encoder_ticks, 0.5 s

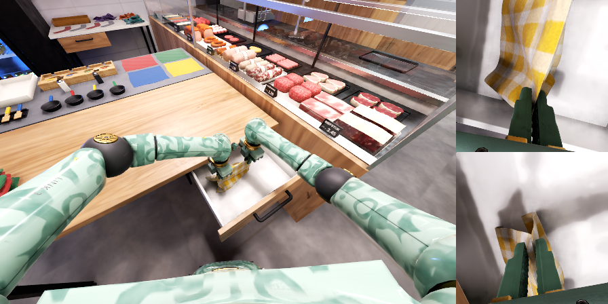R joints 53 13 -51 64 73 -103 -51, 556 -129 764, 6 3 -100, -87 -49 -7, 10. L joints 78 4 -107 69 96 -79 35, 485 7 762, 5 3 -100, -86 -51 -6, 4. Torso joints 323. Base. Head -4 52. Camera 147 -5 1352, 62 -4 -78, -7 -100 0
2648,2196,1462,2780,2874,872,1468,10,2941,2096,826,2835,3144,1145,2447,4,323,0,0,2048,2002,2635

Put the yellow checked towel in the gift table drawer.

2601,2238,1458,2843,2872,872,1484,6,2913,2078,814,2845,3120,1159,2480,2,323,0,0,2048,2002,2635
